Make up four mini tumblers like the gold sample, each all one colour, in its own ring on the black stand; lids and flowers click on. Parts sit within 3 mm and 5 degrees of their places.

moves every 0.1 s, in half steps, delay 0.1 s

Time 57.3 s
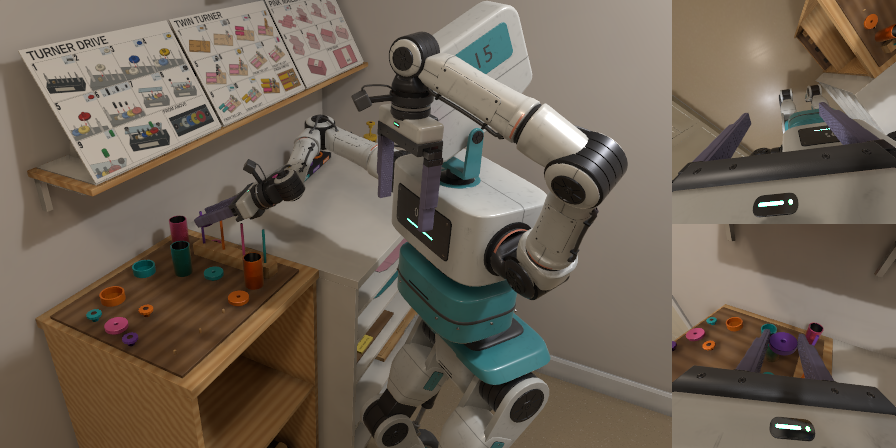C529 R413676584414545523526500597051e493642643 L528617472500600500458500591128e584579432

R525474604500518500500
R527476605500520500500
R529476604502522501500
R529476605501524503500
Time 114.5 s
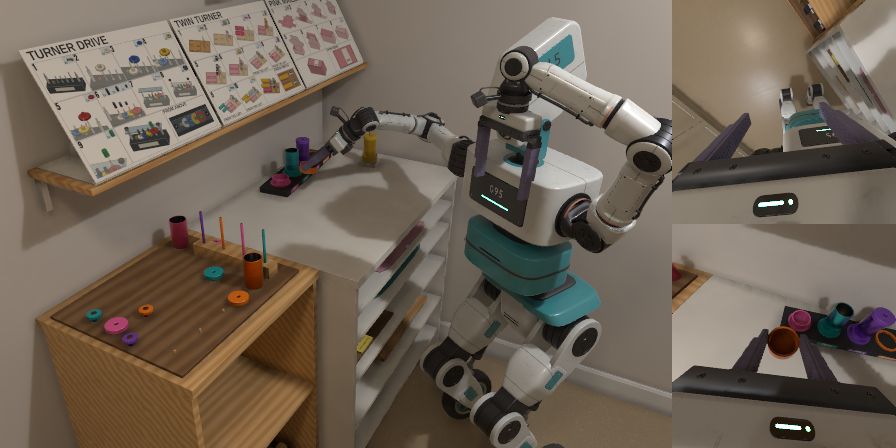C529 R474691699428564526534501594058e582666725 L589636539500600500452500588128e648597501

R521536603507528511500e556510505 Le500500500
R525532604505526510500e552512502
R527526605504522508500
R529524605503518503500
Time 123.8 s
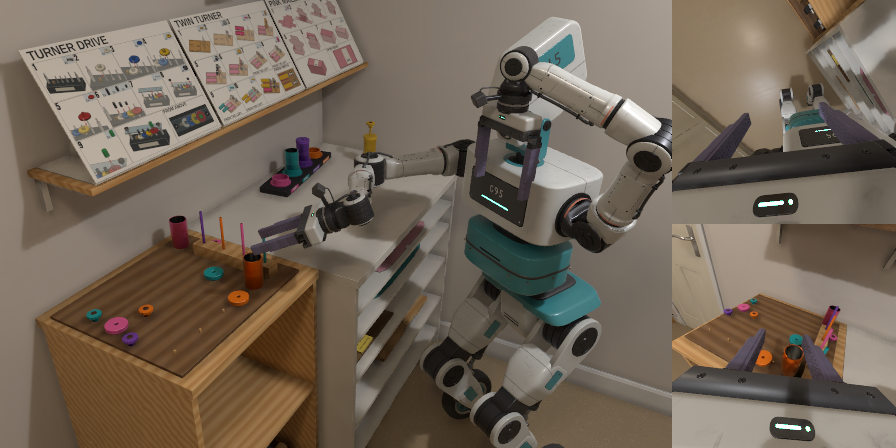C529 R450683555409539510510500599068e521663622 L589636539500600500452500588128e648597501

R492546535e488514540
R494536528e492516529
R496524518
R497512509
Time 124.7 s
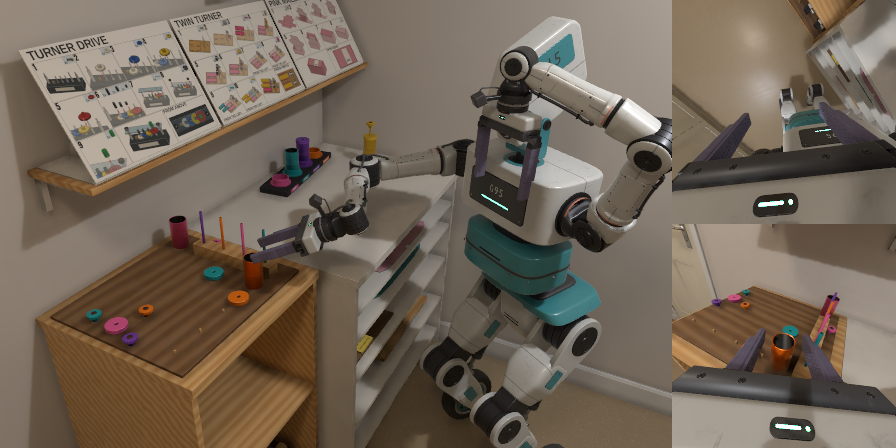C529 R448692561409539509510500599068e519667630 L589636539500600500452500588128e648597501

R482538504
R484540503
R489532502
R493522502
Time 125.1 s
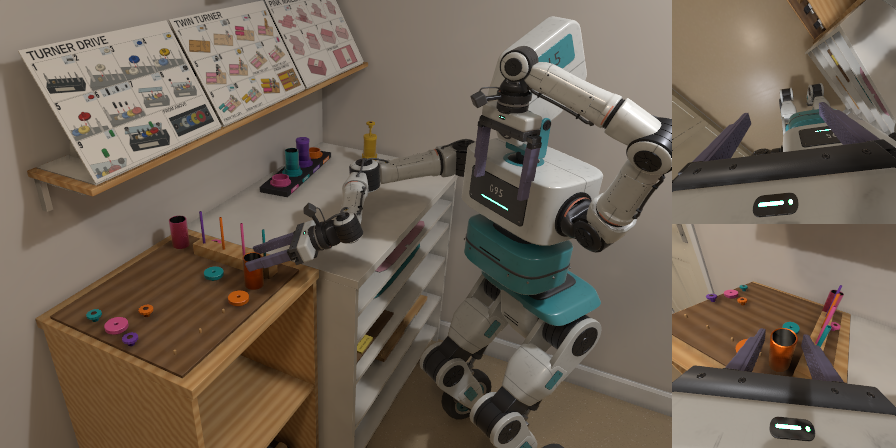C529 R444700562409540509510500599068e519671630 L589636539500600500452500588128e648597501

R497510501
hold
hold
R500500500500500500470
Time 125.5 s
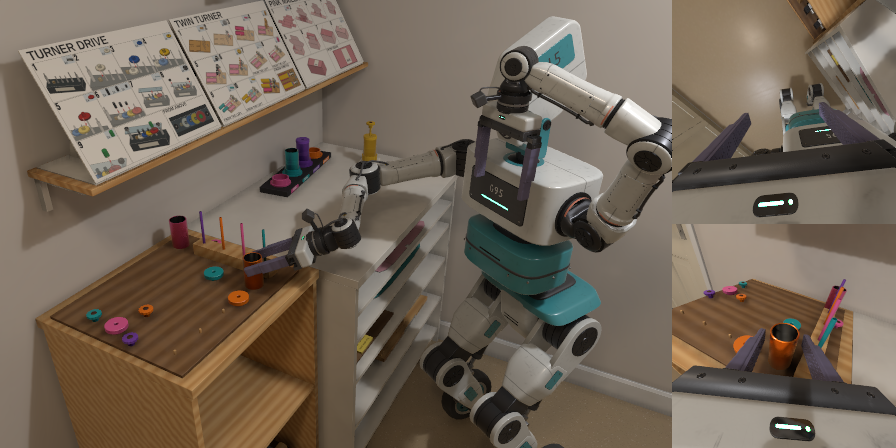C529 R443702562409539509510500599068e519672630 L589636539500600500452500588128e648597501

hold
hold
hold
hold
hold
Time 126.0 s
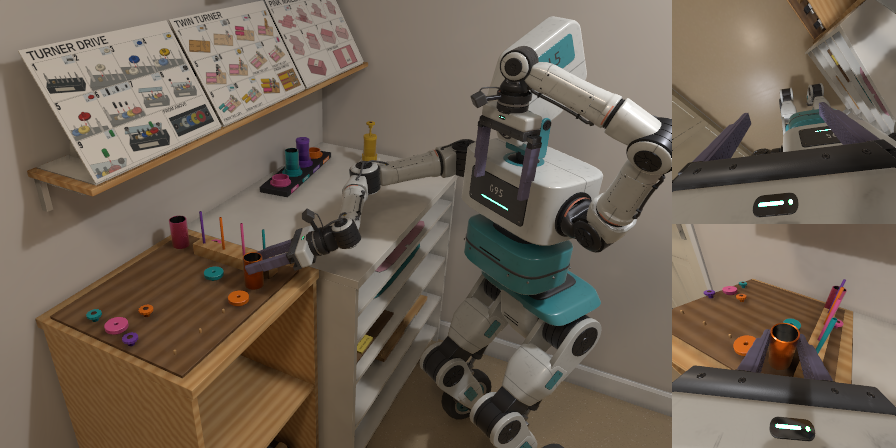C529 R443702562409539509510500599049e519672630 L589636539500600500452500588128e648597501

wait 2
R500480500
R499458497
R496432492501500503500
R491416488500500506500
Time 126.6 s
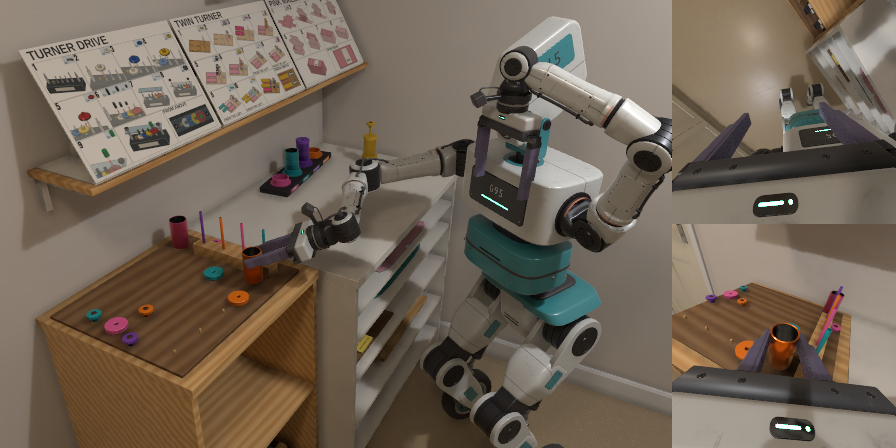C529 R443694562408539509510500599049e519668629 L589636539500600500452500588128e648597501

R488406498501500509500
R488406515502498511500
R492412542500498513500
R494420566500498513500e489466568
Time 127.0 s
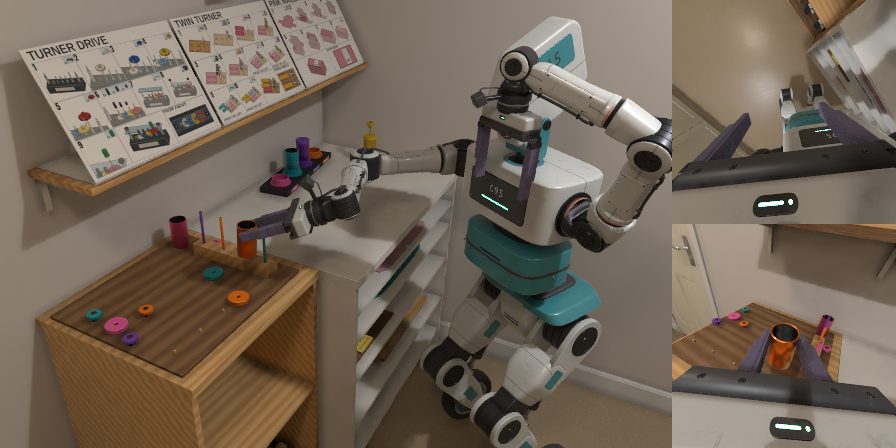C529 R441674565406532509509500600049e518660633 L589636539500600500452500588128e648597501

R498434584500500511500
R505448595501502509500
R512462600502502507500
R515474603502504507500
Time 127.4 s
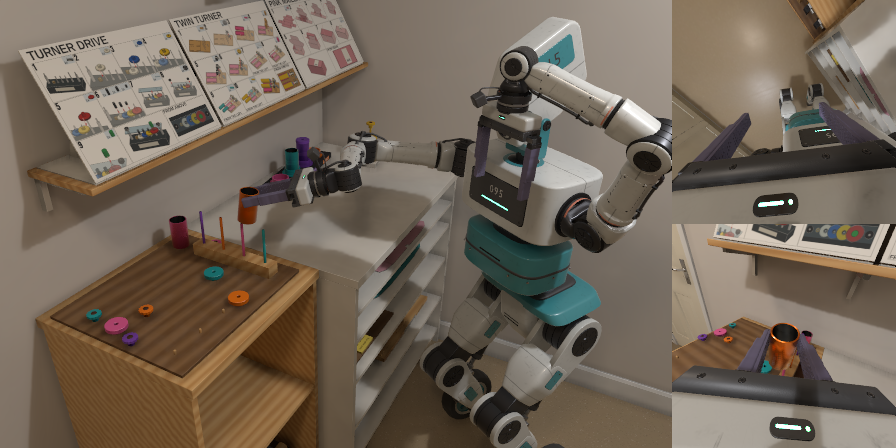C529 R442662585403525508509500600049e517656653 L589636539500600500452500588128e648597501

R518484606
R522492605501506504500
R524498606
R524502606499506502500
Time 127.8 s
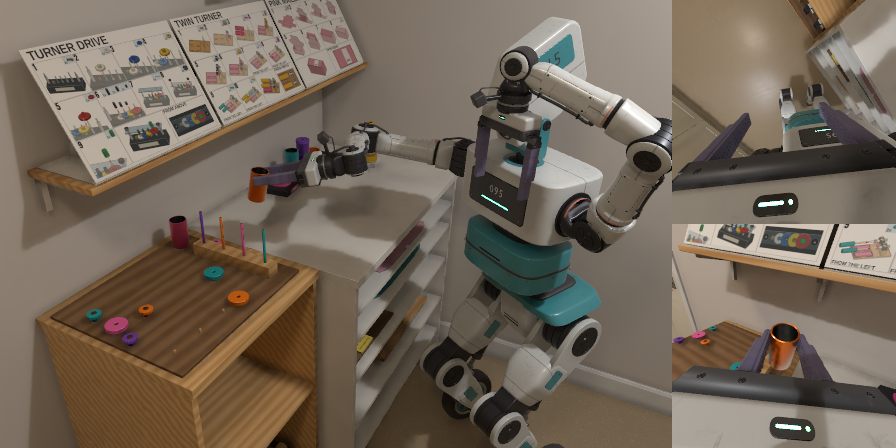C529 R446659608403521511511500599049e522657675 L589636539500600500452500588128e648597501

R526506607500508500500
R529508605500510500500
R529510605500510500500
R529512605500508500500
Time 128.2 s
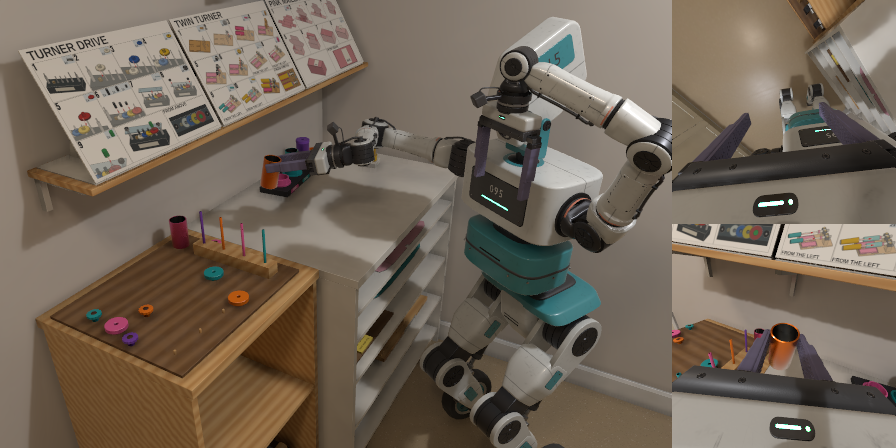C529 R453661632404520517517500599049e532659694 L589636539500600500452500588128e648597501

R531512604500508500500
R531510604500510500500
R531512604500512500500
R531514604501510498500
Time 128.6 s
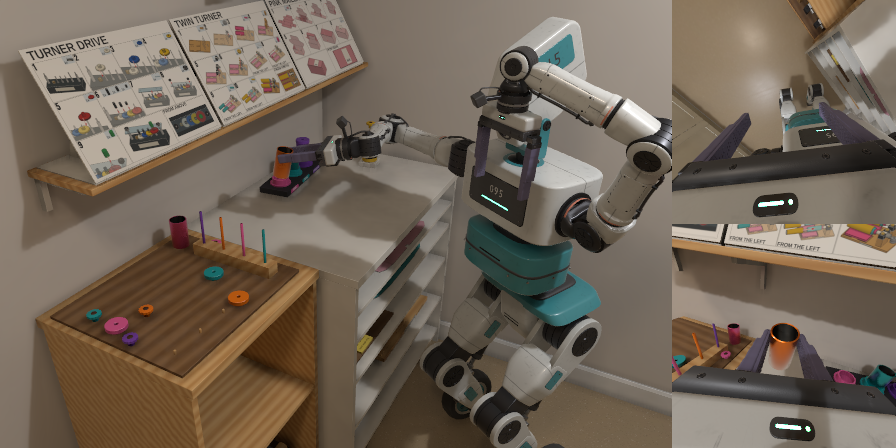C529 R459663655405520523524501597049e547662710 L589636539500600500452500588128e648597501

R531514604501510498500
R534514603501512498500
R534514603501512498500e590514538 Le502500501
R533514605499512497500e591518530
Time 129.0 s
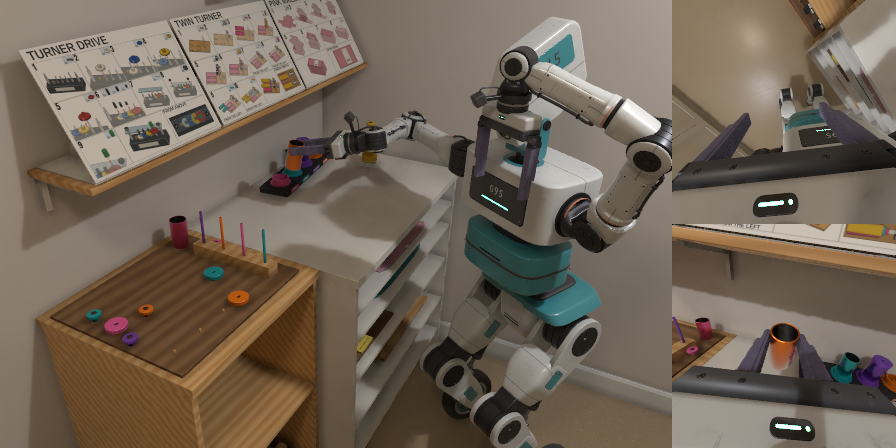C529 R467667679407522531531500595049e568664721 L589636539500600500452500588128e648597501

R533514605499512497500e593514524
R534516603499512497500e593510518
R531514604499514497500e585508511
R530514606499514497500e581510505
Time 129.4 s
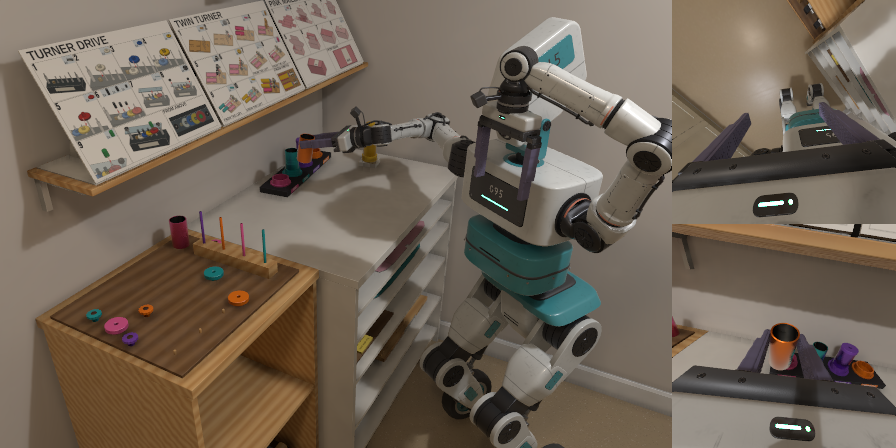C529 R474670702411524539540500592049e589666726 L589636539500600500453500588128e648597501

R530516606499514496500e574508501
R530516606499514496500e566508498
R527516605498514495500e554502496
R524514606498514495500e544502494
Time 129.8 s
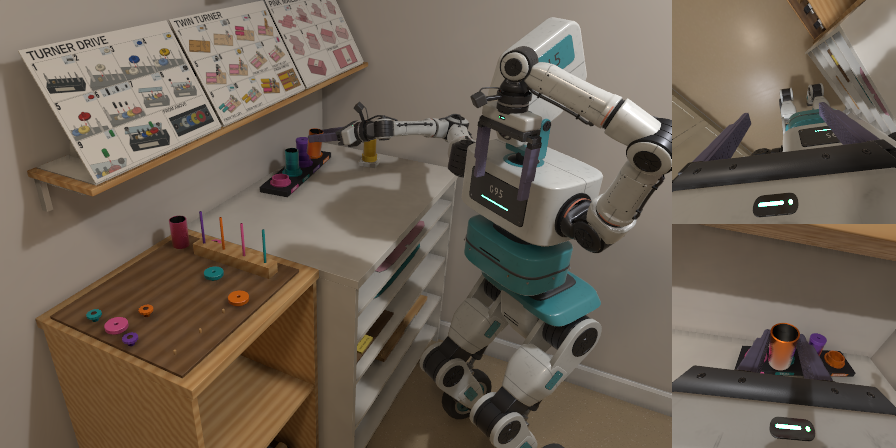C529 R480674726416527548549500587049e603668725 L589636539500600500452500588128e648598502

R520514607497514497500e534498495
R518518606498514495500e525496496
R512518606498514495500e513492498
R507520606496514494500e502490501
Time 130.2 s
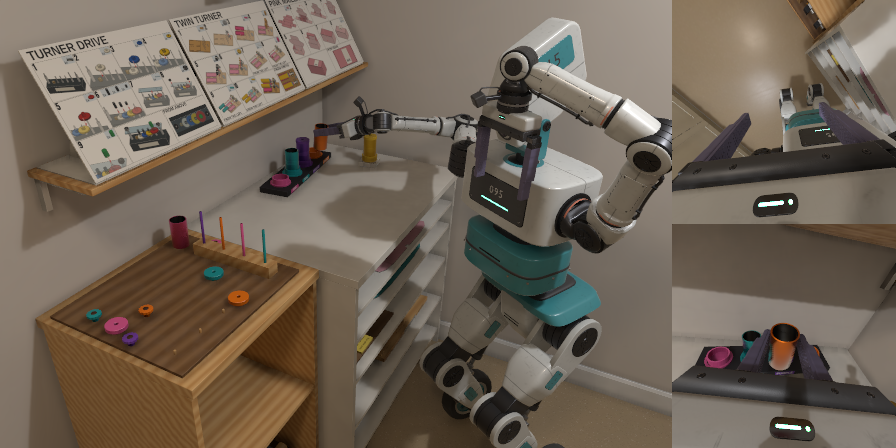C529 R484677749423532555558500581049e609667724 L589636539500600500452500588128e648597501

R496522607496512494500e484498503
R486522601496512494500e468492506
R477526589496510494500e458492506
R470526574497508497500e449498505
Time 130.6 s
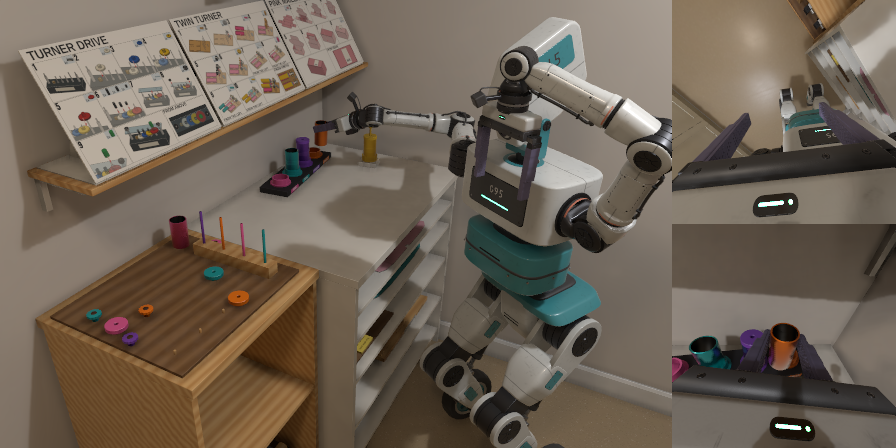C529 R481683772430537560565500576049e603665725 L589636539500600500452500588128e648597501

R471524553499506497500e456500504
R476522532
R485516514
R490508505500500500500
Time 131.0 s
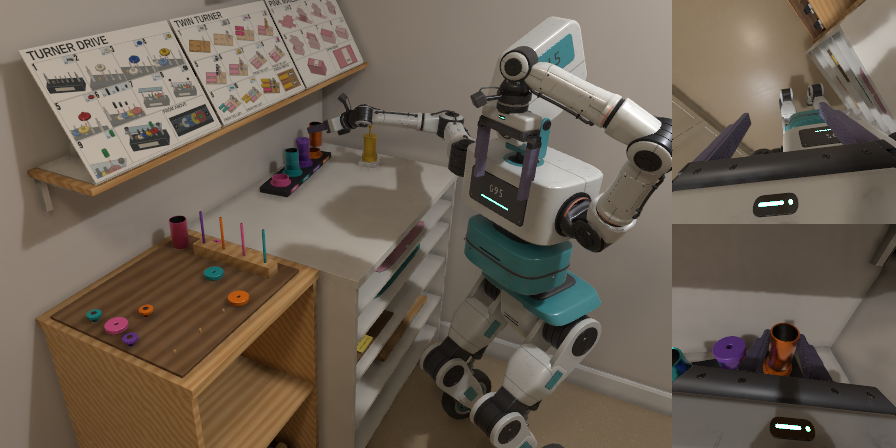C529 R476688780432539562567500574049e597665726 L589636539500600500452500588128e648597501

R496504501
hold
hold
hold
R494512506
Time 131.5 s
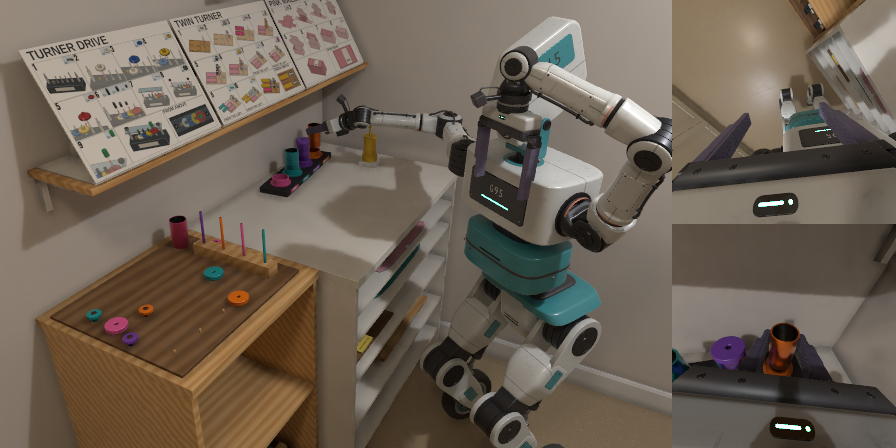C529 R475688781432539562567500574049e595665726 L589636539500600500452500588128e648597501

R488524511
R492530506
R497528501
R500526500
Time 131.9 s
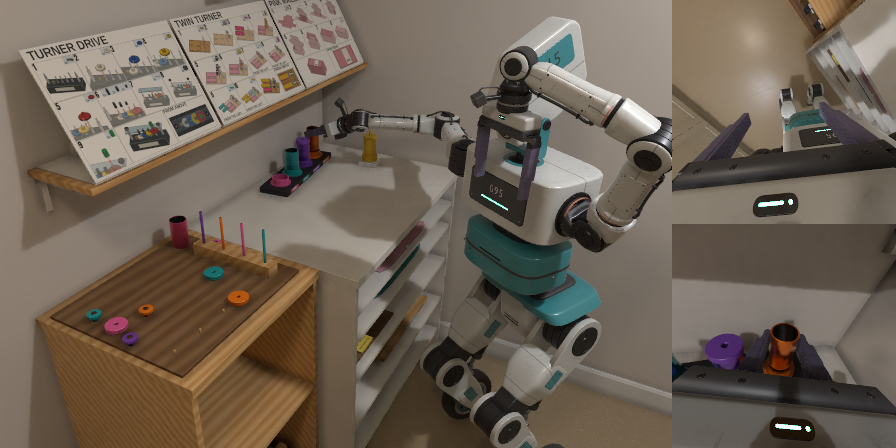C529 R473694782432539562567500574049e593666726 L589636539500600500452500588128e648597501

R500526500498500499500e503512499
R502524501
hold
hold
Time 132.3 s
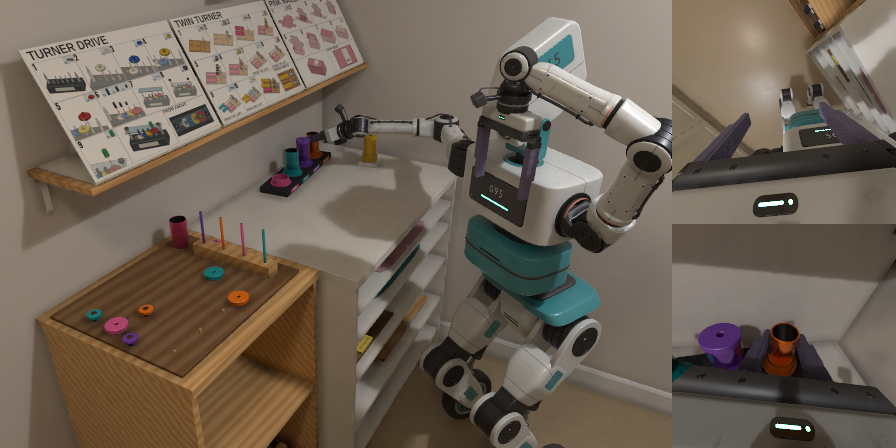C529 R473698782432539562567500574049e593668726 L589636539500600500452500588128e648597501

hold
hold
hold
R500500500500500500519
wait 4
